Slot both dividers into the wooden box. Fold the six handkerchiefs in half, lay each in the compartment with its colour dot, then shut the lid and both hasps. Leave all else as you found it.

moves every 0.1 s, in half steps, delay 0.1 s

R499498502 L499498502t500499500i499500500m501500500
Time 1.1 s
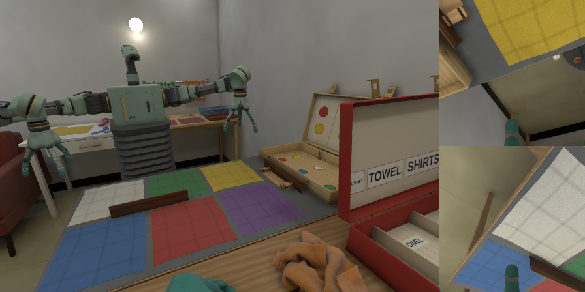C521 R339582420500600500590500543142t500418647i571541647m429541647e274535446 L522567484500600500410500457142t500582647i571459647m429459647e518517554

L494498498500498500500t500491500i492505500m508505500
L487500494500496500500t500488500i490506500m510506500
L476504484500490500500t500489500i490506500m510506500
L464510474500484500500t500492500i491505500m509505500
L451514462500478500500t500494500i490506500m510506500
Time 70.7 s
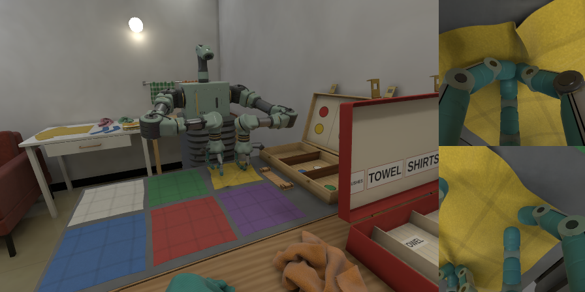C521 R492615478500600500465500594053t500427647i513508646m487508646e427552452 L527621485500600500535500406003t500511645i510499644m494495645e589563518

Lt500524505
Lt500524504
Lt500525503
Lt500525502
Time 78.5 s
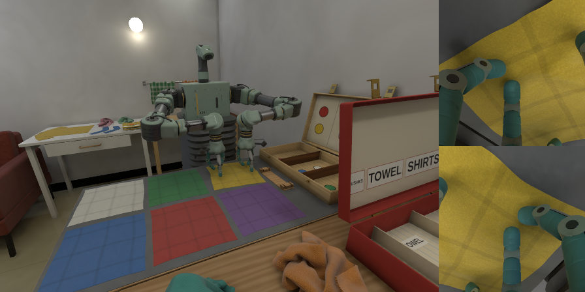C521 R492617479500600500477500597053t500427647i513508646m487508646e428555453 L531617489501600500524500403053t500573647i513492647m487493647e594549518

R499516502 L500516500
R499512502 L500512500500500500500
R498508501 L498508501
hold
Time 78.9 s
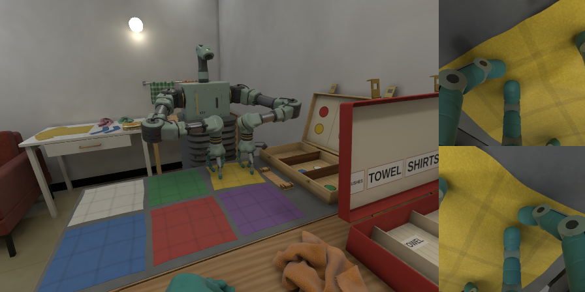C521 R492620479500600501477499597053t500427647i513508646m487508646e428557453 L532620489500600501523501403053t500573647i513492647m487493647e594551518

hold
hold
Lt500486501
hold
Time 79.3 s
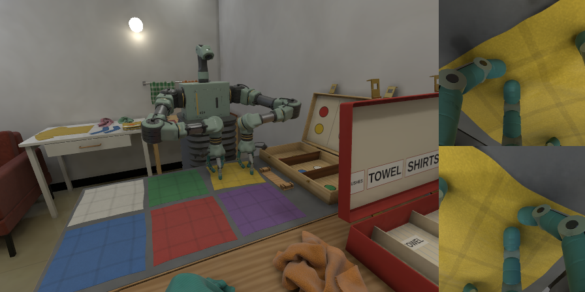C521 R492620479500600501477499597053t500427647i512508646m487508646e427557453 L532620489500600501523501403050t500570647i514492647m487493647e594551518

Lt500487500
L499502502t500492499
hold
Lt500497499
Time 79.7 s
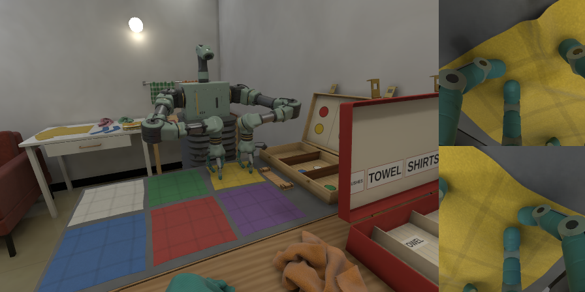C521 R492620479500600501477499597053t500427647i512508646m486508646e427557453 L532620489500600501523501403042t500556647i514492647m487493647e594551518

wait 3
Rt500515501
hold
Rt500514500
R499500502t500509499
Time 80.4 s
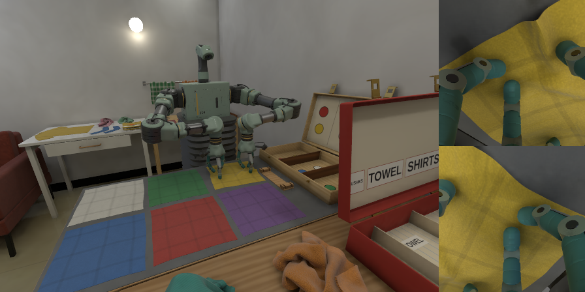C521 R492620479500600501477499597046t500438648i513508646m486508646e427557453 L532620489500600501523501403040t500554646i514492647m487493647e594551518

hold
hold
hold
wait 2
Lt500481500
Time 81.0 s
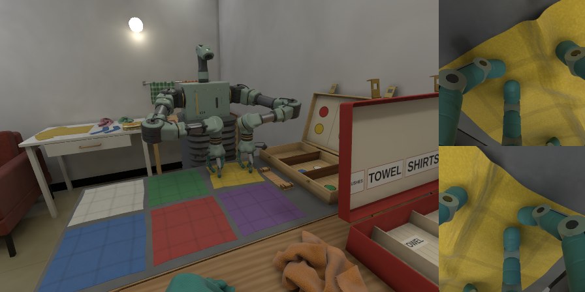C521 R492620479500600501477499597041t500445647i513508646m487508646e427557453 L532620489500600501523501403040t500554646i514492647m487493647e594551518

hold
Lt500485500
hold
hold
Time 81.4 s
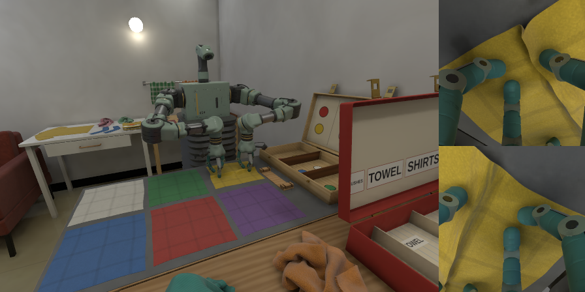C521 R492620479500600501477499597041t500445647i513508646m487507646e427557453 L532620489500600501523501403029t500537647i514492647m487493647e594551518

hold
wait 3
Rt500519500
hold
hold
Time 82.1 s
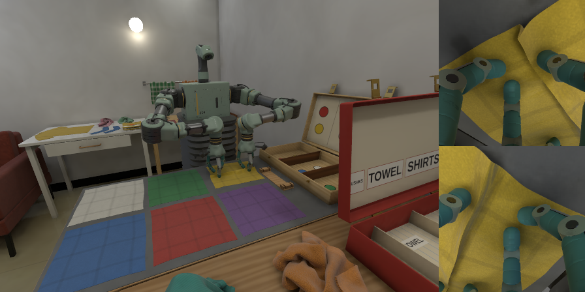C521 R492620479500600500477500597036t500453647i513508646m487508646e427557453 L532620489500600501523501403028t500536647i514492647m487493647e594551518

hold
hold
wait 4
Lt500486500
hold
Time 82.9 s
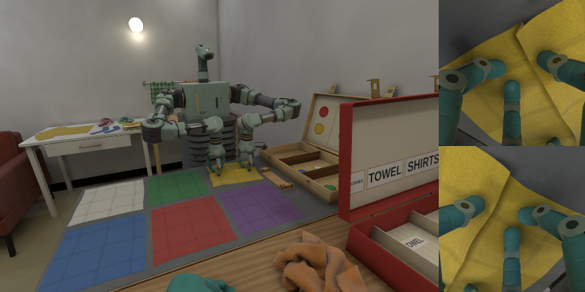C521 R492620479500600500477500597029t500462647i513508646m487508646e427557453 L532620489500600501523501403028t500535647i514492647m487493647e594551518

Lt500488500
hold
hold
hold
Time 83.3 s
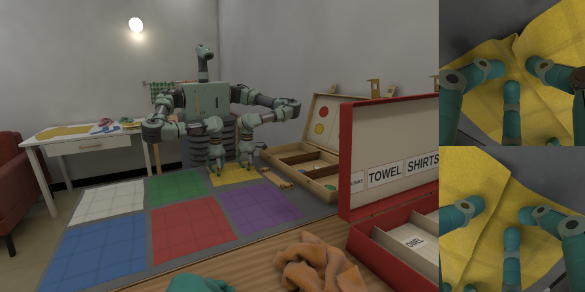C521 R492620479500600500477500597029t500462647i513508646m487508646e427557453 L532620488500600500523500403020t500523647i513492647m487492647e594551518

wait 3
Rt500515500
hold
Rt500514500
hold
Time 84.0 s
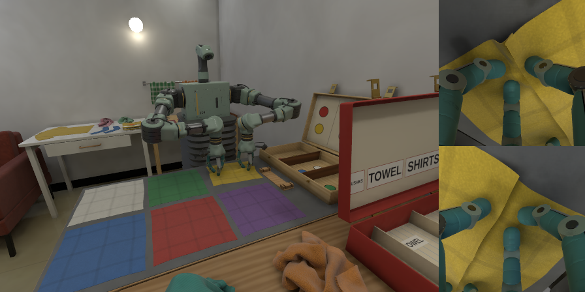C521 R492620479500600500477500597022t500474647i513508646m487508646e427557453 L532620488500600500523500403019t500523647i513492647m487492647e594551518

hold
hold
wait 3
Lt500484497
hold
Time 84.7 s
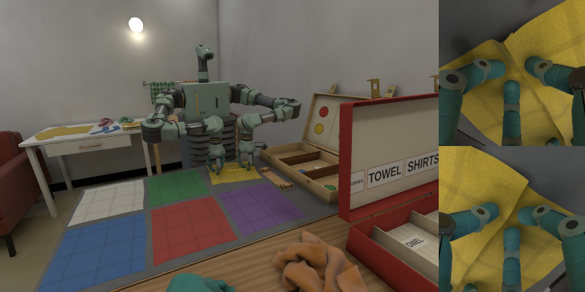C521 R492620479500600500477500597020t500477647i513508646m487508646e427557453 L532620488500600500523500403019t500523647i513492647m487492647e594551518

Lt500484496
Lt500488496
hold
hold
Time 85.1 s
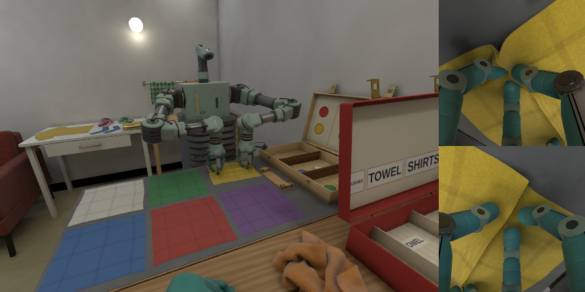C521 R492620479500600500477500597020t500477647i513508646m487508646e427557453 L532620488500600500523500403008t500507645i513492647m487492647e594551518

hold
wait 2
Rt500516497
hold
Rt500516496
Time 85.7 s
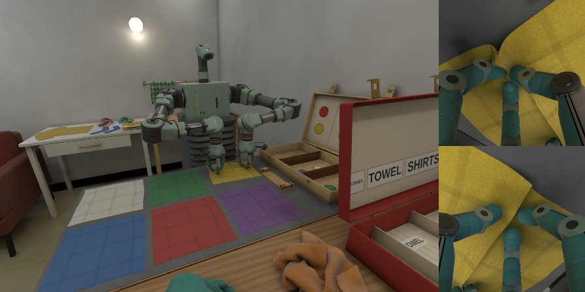C521 R492620479500600500477500597014t500485646i513508646m487508646e427557453 L532620488500600500523500403008t500506645i513491647m487491647e594551518

Rt500512496
hold
hold
hold
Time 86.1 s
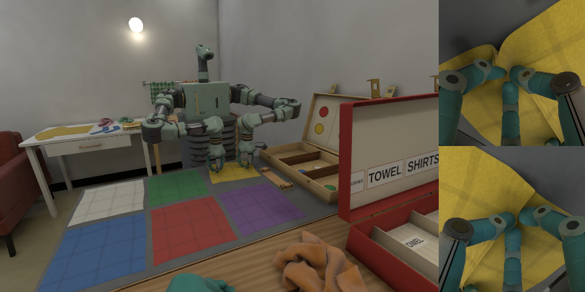C521 R492620479500600501477499597008t500496644i512509646m487509646e427557453 L532620488500600500523500403008t500506645i513491647m487491647e594551518

hold
hold
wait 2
R499494502 L499498504
R499488502 L499492504
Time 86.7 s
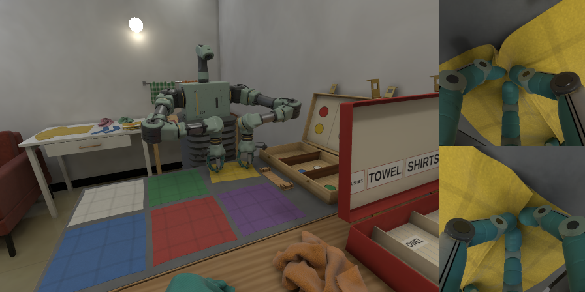C521 R492620479500600501477499597007t500497644i513510646m487509646e427557453 L532620488500600500523500403008t500506645i513491647m487491647e594551518

R499484502i501498500 L499486502
R500482500m500499500 L499482502
R500480500 L500480500m500501499
R500480500 L499480502
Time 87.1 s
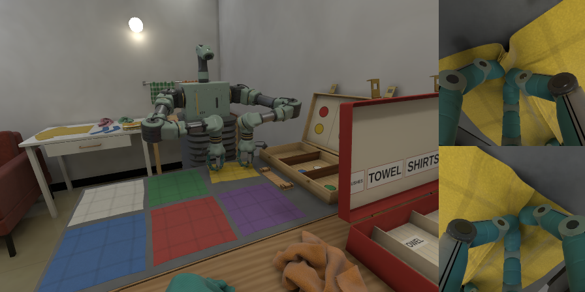C521 R492619479500600501477499597006t500500642i513508646m486508646e428556453 L532619488500600501523501403006t500501643i513491647m486491647e594550518

R500480500 L500482500
R500482500 L500482500
R500482500 L500482500
R498482501 L498482499
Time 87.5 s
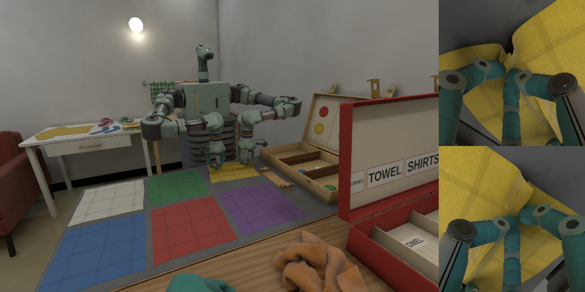C521 R492615479500600501477499597005t500500642i513508646m486508646e428554452 L532616488500600501523501403006t500501642i513491647m486491647e594548518

L498486501
hold
L499496502
hold
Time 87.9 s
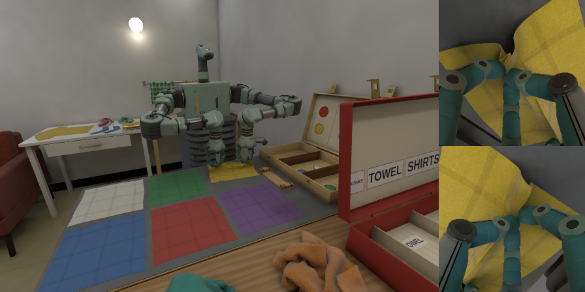C521 R492614479500600501477499597005t500500642i513508646m486508646e428553452 L532614488500600501523501403006t500501642i513491647m486491647e594547518

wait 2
R500504500 L498504501
R499512498 L498512499
R499518496 L496518499
R498520493 L496520499
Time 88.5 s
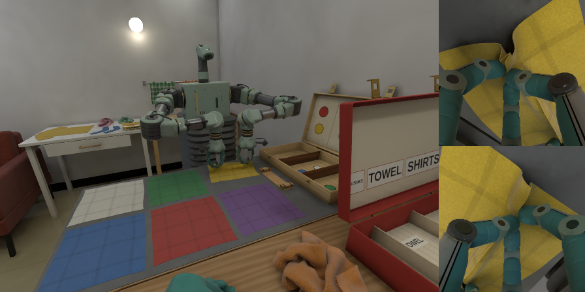C521 R492615479500600501477499597005t500500642i513508646m486508647e428553452 L532615488500600501523501403006t500501642i513491647m486491647e594547518

R497520495 L496520499
R497518495 L496518499
R499512498 L498512499
hold
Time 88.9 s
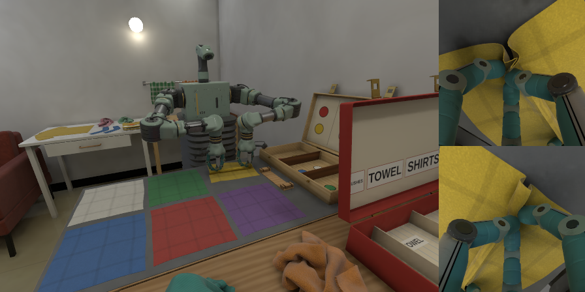C521 R492619477500600501477499597006t500501642i514508646m486508647e427556453 L531619487500600501523501403005t500501642i513492647m486491647e593550517

hold
hold
Lt500511505
Lt500512501
Lt500513502
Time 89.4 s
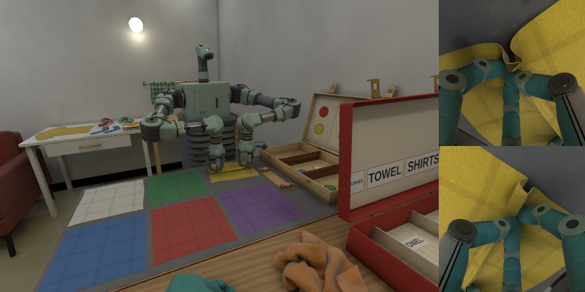C521 R492619477500600501477499597006t500501641i514508646m486508647e427556453 L531620487500600501523501403009t500505644i513492647m486492647e593550518

Lt500514502
Lt500518503
Lt500518503
Lt500518502
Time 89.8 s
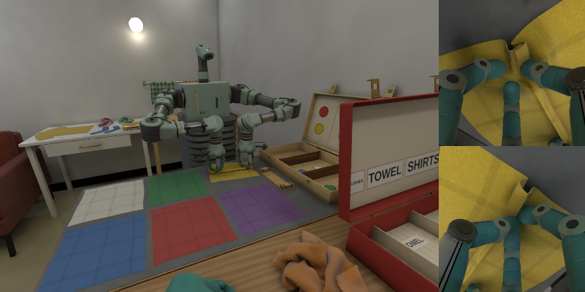C521 R492619477500600501477499597006t500501641i514508646m486508647e427556453 L531620487500600501523501403019t500521646i513492647m486492647e593550518

Lt500519501
Lt500518499
Lt500515499
hold
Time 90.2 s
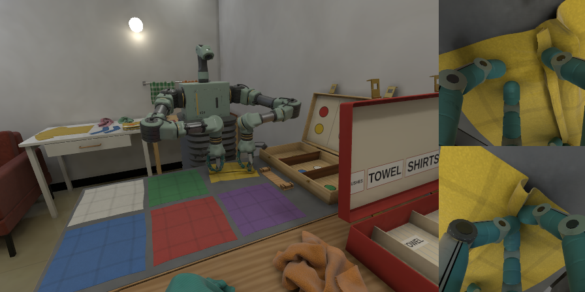C521 R492619477500600501477499597006t500501641i514508646m486508647e427556453 L531620487500600501523501403034t500544648i513492647m486492647e593550518

hold
hold
hold
Rt500489505
Rt500488501
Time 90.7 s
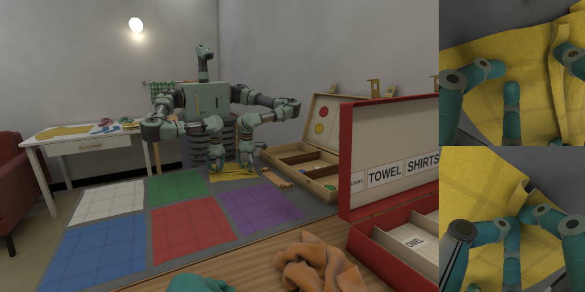C521 R492619477500600501477499597006t500501641i514508646m486508647e427556453 L531620487500600501523501403039t500552647i513492647m486492647e593550518

Rt500486502
Rt500485502
Rt500482504
Rt500481503
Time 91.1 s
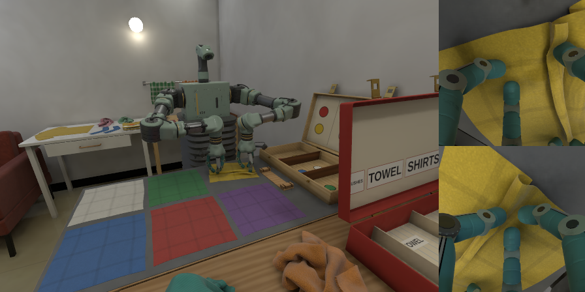C521 R492619477500600501477499597017t500482645i514508646m486508647e427556453 L531620487500600501523501403040t500552647i513492647m486492647e593550518

Rt500481502
Rt500482500
Rt500482499
Rt500486499
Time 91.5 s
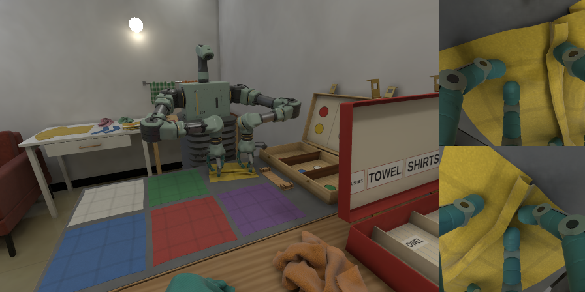C521 R492619477500600501477499597033t500458647i514508646m486508647e427556453 L531620487500600501523501403040t500552647i513492647m486492647e593550518

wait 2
Rt500499500
R499496502 L499496502
R499484502 L499484502
R499472502 L499472502
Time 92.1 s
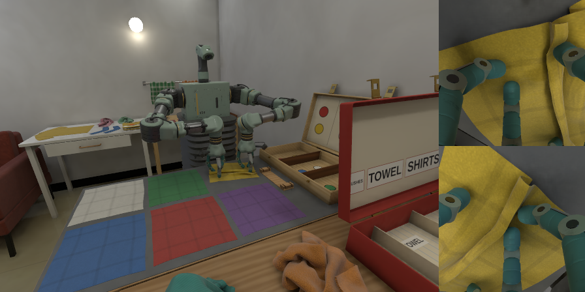C521 R492619477500600501477499597040t500448647i514508646m486508647e427556453 L531620487500600501523501403040t500552647i513492647m486492647e593550518

R499462502498500499500 L499462502498500499500
R499462504 L498462501
R499474504 L497472503
R499486502
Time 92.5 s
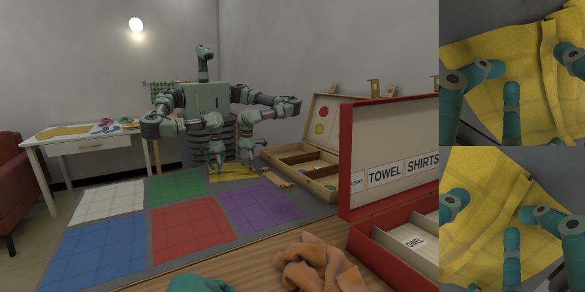C521 R492614477500600500477500597040t500448647i514508646m486508647e427553452 L531615487500600500523500403040t500552647i513492647m486492647e594547517

hold
hold
hold
R497498495t500504500i499500500 L500498500t500496500
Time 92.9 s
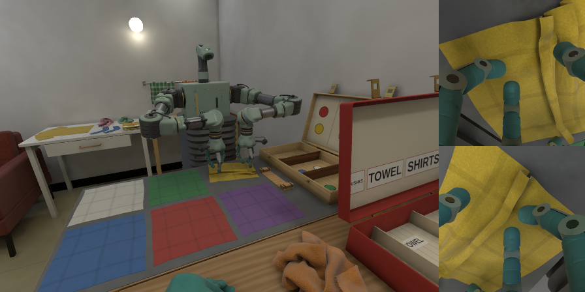C521 R492613477500600500477500597040t500448647i514508646m486508647e427552452 L531613487500600500523500403040t500552647i513492647m486492647e594546517

R497498489t500512500 L501500498t500488500
R496498478t500512500 L503500497t500488500
R497500470t500512500 L503500497t500488500
R498500460t500512500 L504500495t500488500
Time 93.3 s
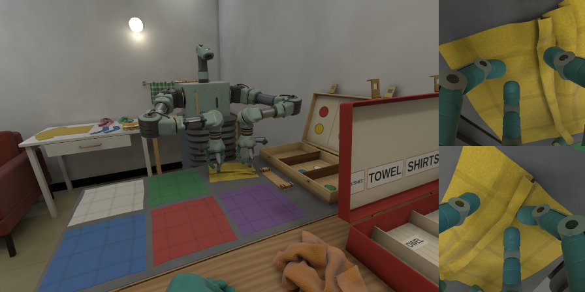C521 R492613474500600500477500597031t500460647i513508646m486508647e426551452 L532613487500600500523500403031t500540647i513492647m486492647e594546517

R498500453t500512500 L504500493t500487500
R498500453t500512500 L506500494t500487500
R496500457t500512500 L506500495t500487500
R497500468t500512500 L503500497t500487500
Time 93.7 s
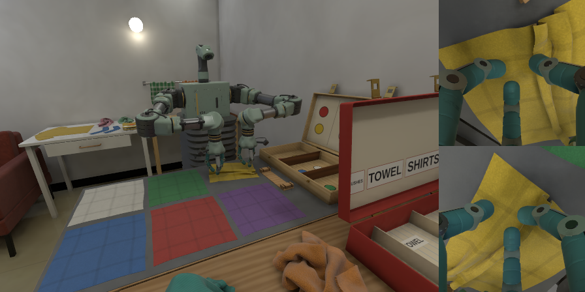C521 R492613467500600500477500597022t500473647i513508646m486508647e424550452 L533614486500600500523500403022t500526647i513492647m486492647e594546517

R498498479t500502499i496498499m505497499 L501500498t500494497i492505495m509505496
R499498489t500509495i487492492m514492492 Lt500497499i500500499m501501500
Rt500502499i499499499m501499499 L500498500t500498500
Rt500510497i493495495m507496495 Li504498502
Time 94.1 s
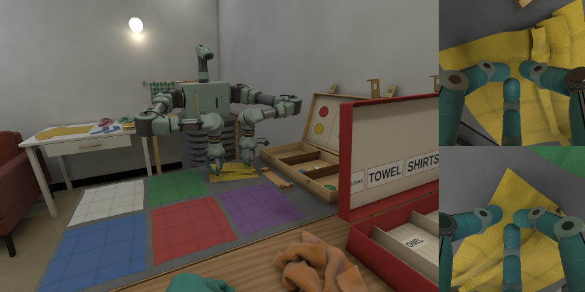C521 R491613463500600500477500597005t500483644i506504643m493504643e422550452 L533614485500600500523500403010t500517646i510494645m490494645e594546518

Rt500514495i486493491m514493491 Lm498499501
Rt500516492i482490487m518490487
R499500502t500495503i505504503m496504503 L499498502
R499506502t500494504i508506505m492506505 L499506502
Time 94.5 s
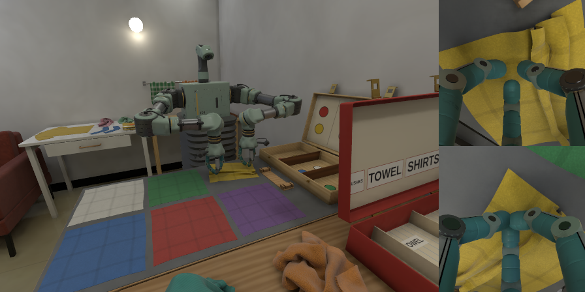C521 R491613463500600500477500597000t500490643i506502642m494502642e422550452 L533614485500600500523500403013t500515646i513492646m488493647e594546518

R499516502 L499516502
R498522501 L499524502
R498526501 L499524502
R499526502 L499524502
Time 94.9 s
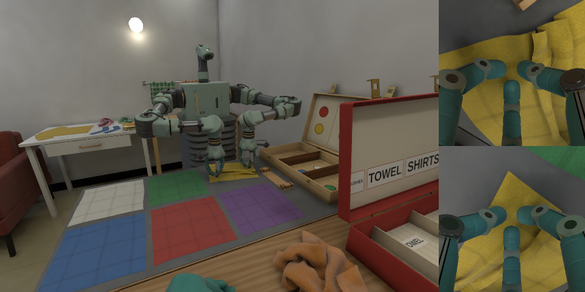C521 R491617463500600500477500597014t500485647i513507647m487507647e422552452 L533618485500600500523500403013t500515646i513492646m487493647e594549518

R499524502 L499522502
R499514502 L499516502
L497506503
R501500496 L495502509
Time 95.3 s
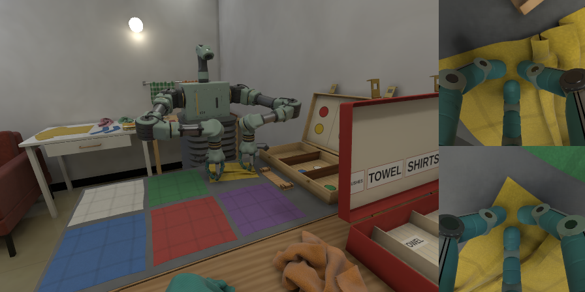C521 R491620463500600500477500597014t500485647i513507647m487507647e422554452 L533621485500600500523500403013t500515646i513492646m488493646e594550518

R504500489 L491502516
R505500483 L489502522
R506500481m500499500 L486500525
R506500481 L485500527m498498501
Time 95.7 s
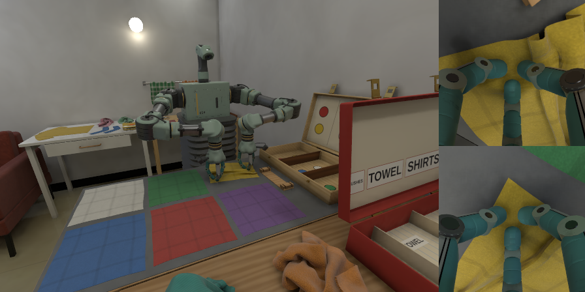C521 R492620461500600500477500597014t500485646i513508647m487508647e423554452 L532621487500600500523499403013t500515646i513494646m488494646e594551518

R506500481 L485500527i500498501
R506500481 L487502527
R506500481i501499500 L488502526
R506500481i501498500 L487502527i500498501
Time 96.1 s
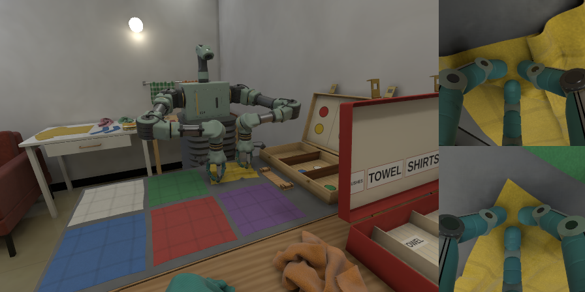C521 R493620457500600500477500597014t500486646i513508647m488508647e424553452 L530621491500600500523499403013t500515646i513494646m488493646e593552518

R506500481 L485500527
R505500478t500499501 L485502527t500500501i501497501m498497501
R505500478 L486502525
R505500478t500498501m499498500 L488502526
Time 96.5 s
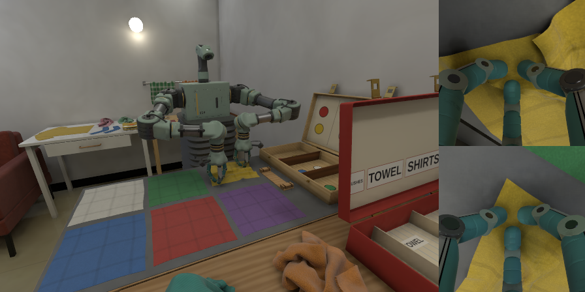C521 R494620454500600500477500597013t500486646i513508646m488508646e424553452 L528620494500600499523499403013t500515647i512493647m487492647e593552518

R506500481 L487502527
R506500481 L487502527t500499499m500501500
R506500481t500497501m499499500 L487502529m501501500
R506500481 L487502527
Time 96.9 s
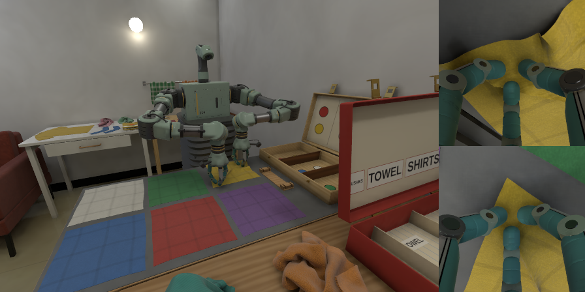C521 R495620451500600500477500597013t500486646i513507646m487507646e425552452 L526620499500600499523499403014t500515647i513492647m487493647e592553517

R506500481t500497501 L488502526
L490502518m500499500
R500500492t500497501 L494502513
Rm499500500
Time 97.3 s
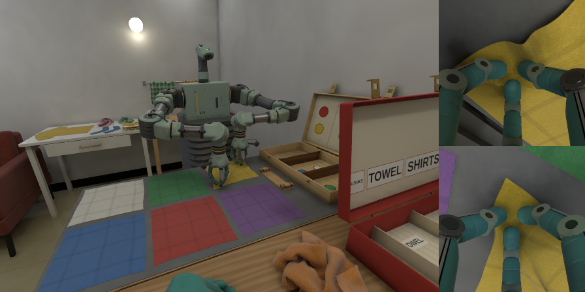C521 R496620448500600500477500597013t500486646i513507646m487507646e426552452 L524621501500600499523499403013t500515647i513493646m488494646e592554517

Rt500496501 Lm499498501
hold
Lt500499500i501497501m499497501
Rm500500501
Li502497501
Ri501499501 Lm498497501
Rt500499501 L499496504i502498501
Ri500501500 L499488504
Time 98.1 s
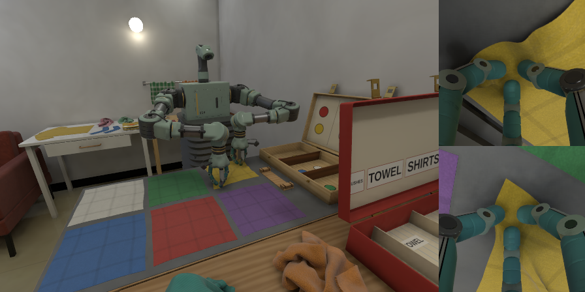C521 R496620448500600500477500597015t500483647i513507647m487508647e426552452 L524620501500600499523499403014t500515647i513492646m487493646e592554517

Rt500500501 L500476500
L502468494i500501500m500500501
L505472483500498500500m501501500
L509480471500494500500i499502499m501502499
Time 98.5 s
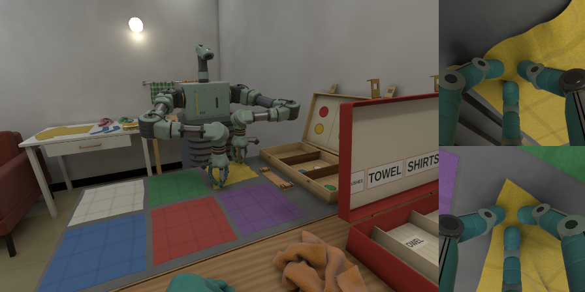C521 R496620448500600500477500597015t500484647i513508647m487508647e426552452 L524617501500600500523500403016t500515647i514491647m486491647e592552516

Rt500499500 L514490456500492500500
Rt500499500m500499499 L517492445500492500500
Rt500500499 L521494433500492500500
Rt500501500 L522494429500492500500
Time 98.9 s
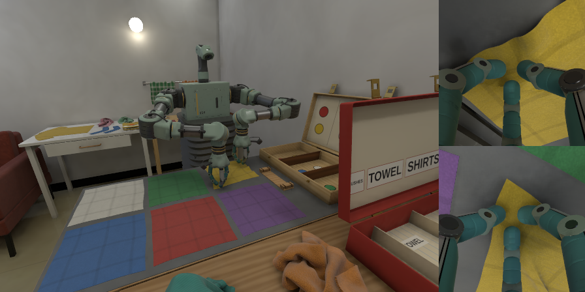C521 R496620448500600500477500597015t500484647i513508647m487507647e426552452 L527615493500600500527500404014t500515647i513492646m487492646e592550516

L522496427498492499500
L522496429498492499500
Rm500501500 L520498435498492499500
Ri500499500 L517500445500492500500
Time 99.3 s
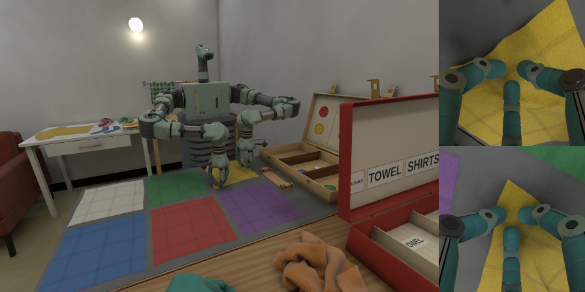C521 R496620448500600500477500597014t500485647i513508646m487507646e426552452 L531615481500600500532500405014t500515647i513492646m487493646e591548515

L515512459
L512526468
L508532480
L504528487
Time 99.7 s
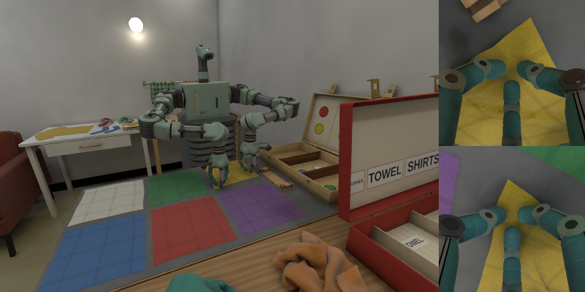C521 R496620448500600500477500597014t500485647i513507646m487508646e426552452 L533619472500600501534501406014t500515647i513492646m487493646e589550513

L505516489
L508506488
Rt500499500 L511500485
R499500502 L512500483t500502501
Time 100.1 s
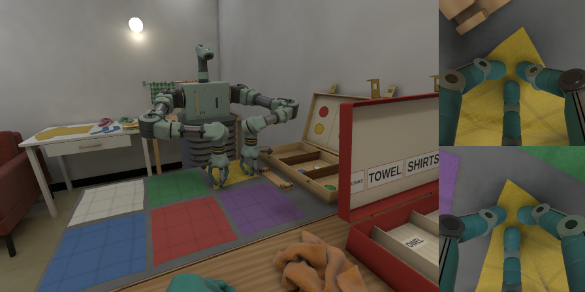C521 R496620448500600500477500597014t500485647i513507646m487508646e426552452 L534621471500600500534500406013t500513646i513492646m487492646e589551513

L512500481t500503501
L512500481m500500501
Ri500501500 L512500481i501501501
L512500483t500503501
